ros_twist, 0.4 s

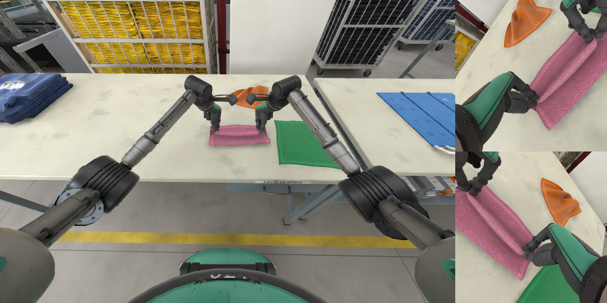R 607 -139 837, -21 -5 -98, 94 25 -22, 0, tips 15 38 125, 26 49 125, 8 52 125, -10 43 56, -22 41 51. L 608 55 834, -21 6 -98, -94 26 22, 0, tips 14 -40 125, 24 -51 126, 5 -51 125, -10 -43 56, -22 -42 51. Base. Head 0 45. Camera 137 0 1283, 61 0 -79, 0 -100 0

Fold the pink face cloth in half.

right_twist: {linear: {x: 0.016, y: 0.003, z: 0.000}, angular: {x: 0.02, y: -0.08, z: 0.00}}
right_gripper: {position: 0.038}
right_thumb: {thumb_x: -0.010, thumb_y: -0.140, thumb_z: 0.039}
right_index: {index_x: 0.014, index_y: 0.101, index_z: 0.017}
right_middle: {middle_x: 0.004, middle_y: 0.090, middle_z: 0.020}
right_ring: {ring_x: 0.001, ring_y: -0.003, ring_z: 0.014}
right_little: {little_x: 0.000, little_y: -0.004, little_z: 0.016}
left_twist: {linear: {x: 0.017, y: -0.002, z: 0.000}, angular: {x: -0.02, y: -0.09, z: 0.00}}
left_gripper: {position: 0.039}
left_thumb: {thumb_x: -0.010, thumb_y: 0.143, thumb_z: 0.039}
left_index: {index_x: 0.011, index_y: -0.100, index_z: 0.017}
left_middle: {middle_x: 0.005, middle_y: -0.096, middle_z: 0.021}
left_ring: {ring_x: 0.001, ring_y: 0.003, ring_z: 0.016}
left_little: {little_x: 0.001, little_y: 0.004, little_z: 0.012}
cmd_vel: {linear: {x: 0.000, y: 0.000}, angular: {z: 0.000}}
head: {pan: 0.00, tilt: 0.00}
